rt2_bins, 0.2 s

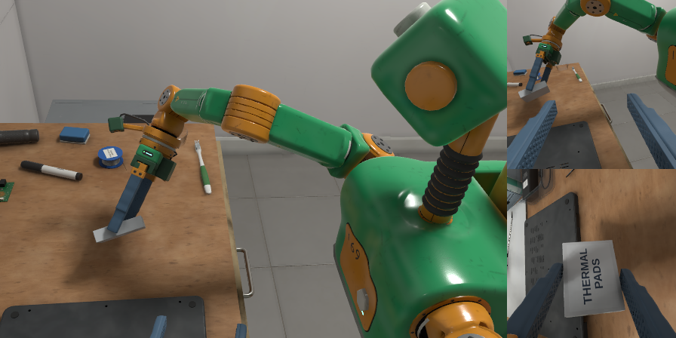R 471 -203 91, 43 57 -70, -16 -72 -68, 64. L 356 96 208, -22 -96 -17, -98 21 3, 80. Camera 387 420 697, -17 -77 -61, -99 14 9

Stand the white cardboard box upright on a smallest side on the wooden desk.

0 128 126 129 152 166 65 59 128 128 128 128 128 128 0
